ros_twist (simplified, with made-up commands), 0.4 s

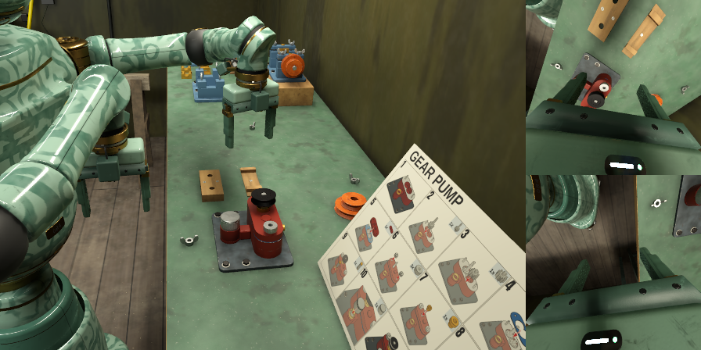R 361 -76 150, 0 1 -100, 89 45 0, 90. L 526 209 181, -1 0 -100, 69 73 0, 90. Base. Camera 748 -662 607, -18 85 -50, 97 23 4

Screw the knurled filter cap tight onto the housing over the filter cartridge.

finished: true
